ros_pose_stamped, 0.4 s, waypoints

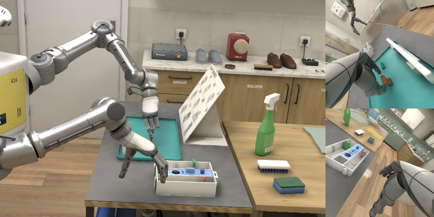R 711 -63 134, 2 1 -100, 93 37 2, 104, tips 9 -10 133, 25 112 135, 7 113 135, -11 113 131. L 521 404 61, 20 7 -98, -41 91 -2, 22, tips 14 -24 134, 16 -78 136, 7 -47 80, -11 -44 71. Base. Camera 1211 -1119 760, -37 87 -33, 91 41 6
right_pose: {position: {x: 0.7113, y: -0.0626, z: 0.1341}, orientation: {x: 0.560, y: 0.828, z: 0.007, w: 0.004}}
right_gripper: {position: 0.1037}
right_thumb: {thumb_x: 0.0088, thumb_y: -0.0100, thumb_z: 0.1331}
right_index: {index_x: 0.0249, index_y: 0.1123, index_z: 0.1349}
right_middle: {middle_x: 0.0065, middle_y: 0.1127, middle_z: 0.1353}
right_ring: {ring_x: -0.0114, ring_y: 0.1131, ring_z: 0.1313}
left_pose: {position: {x: 0.5208, y: 0.4044, z: 0.0615}, orientation: {x: -0.211, y: 0.972, z: 0.014, w: 0.105}}
left_gripper: {position: 0.0221}
left_thumb: {thumb_x: 0.0142, thumb_y: -0.0241, thumb_z: 0.1340}
left_index: {index_x: 0.0165, index_y: -0.0779, index_z: 0.1356}
left_middle: {middle_x: 0.0068, middle_y: -0.0470, middle_z: 0.0802}
left_ring: {ring_x: -0.0108, ring_y: -0.0436, ring_z: 0.0712}
base: {forward: 0.0000, left: 0.0000, turn_left: 0.000}

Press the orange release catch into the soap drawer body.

right_pose: {position: {x: 0.7111, y: -0.0625, z: 0.1342}, orientation: {x: 0.560, y: 0.828, z: 0.007, w: 0.004}}
right_thumb: {thumb_x: 0.0088, thumb_y: -0.0099, thumb_z: 0.1331}
right_index: {index_x: 0.0249, index_y: 0.1122, index_z: 0.1349}
right_ring: {ring_x: -0.0114, ring_y: 0.1130, ring_z: 0.1314}
left_pose: {position: {x: 0.5205, y: 0.4041, z: 0.0498}, orientation: {x: -0.212, y: 0.972, z: 0.014, w: 0.104}}
left_gripper: {position: 0.0131}
left_thumb: {thumb_x: 0.0154, thumb_y: -0.0281, thumb_z: 0.1340}
left_index: {index_x: 0.0166, index_y: -0.0683, index_z: 0.1357}
left_middle: {middle_x: 0.0067, middle_y: -0.0471, middle_z: 0.0803}
left_ring: {ring_x: -0.0108, ring_y: -0.0438, ring_z: 0.0711}
